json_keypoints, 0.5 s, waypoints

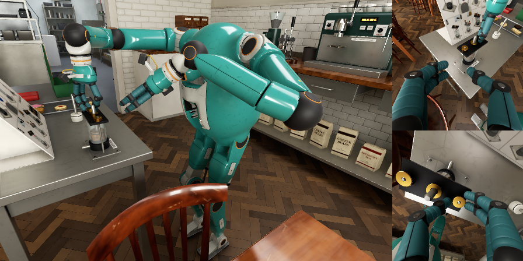R 530 -53 993, 0 0 -100, 47 -88 0, 23, tips 0 -21 146, 12 20 147, -12 20 147. L 456 150 1055, 58 -55 -60, -68 -73 2, 34, tips 0 26 146, 12 -25 147, -12 -25 147. Base. Camera 672 770 1268, -54 -72 -43, -81 59 3
{"right": {"points": [530.9, -52.5, 1112.8, 520.1, -33.9, 992.8, 540.6, -72.2, 992.8], "thumb": [0.0, -20.6, 145.5], "index": [11.5, 20.0, 146.5], "middle": [-11.5, 19.9, 146.8]}, "left": {"points": [386.5, 216.5, 1127.0, 437.5, 130.4, 1055.5, 474.5, 170.1, 1054.7], "thumb": [0.0, 26.3, 145.8], "index": [11.5, -25.1, 146.6], "middle": [-11.5, -25.1, 146.6]}, "base": [0.0, 0.0, 0.000]}

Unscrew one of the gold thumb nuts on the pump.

{"right": {"points": [531.0, -53.8, 1113.6, 523.8, -45.1, 993.6, 537.1, -61.8, 993.5], "thumb": [0.0, -7.3, 141.0], "index": [11.5, 10.4, 143.9], "middle": [-11.5, 9.6, 143.5]}, "left": {"points": [386.5, 216.4, 1127.3, 437.6, 130.4, 1055.8, 474.5, 170.0, 1055.0], "index": [11.5, -25.0, 146.9], "middle": [-11.5, -25.0, 146.9]}, "base": [-0.1, -0.2, 0.000]}
